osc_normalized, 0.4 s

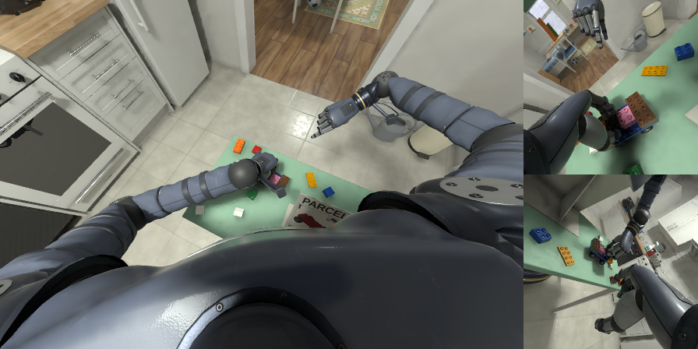R 448 -320 112, 18 33 -93, -40 89 23, 52, tips 15 1 124, 15 92 125, 6 44 74, -10 40 66, -21 39 60. L 345 -88 60, 0 0 -100, -71 71 0, 25, tips 16 -27 124, 26 -67 125, 6 -67 125, -10 -43 56, -22 -42 51. Base. Head -13 67. Camera 105 -12 655, 38 -8 -92, -22 -98 0

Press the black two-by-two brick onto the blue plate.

[0.000, 0.000, 0.000, 0.000, 0.000, 0.000, -0.08, 0.000, 0.000, 0.000, 0.000, 0.000, 0.000, 0.000, 0.000, 0.000, 0.000, 0.000, 0.000, 0.000, 0.000, 0.000, -0.003, -0.001, 0.027, -0.012, -0.008, -0.002, 0.78, -0.004, 0.003, 0.007, 0.000, 0.000, 0.000, 0.000, 0.000, 0.000, 0.000, 0.000, 0.000, 0.000, 0.000, 0.000, 0.000, 0.000, 0.000, 0.000, 0.000]
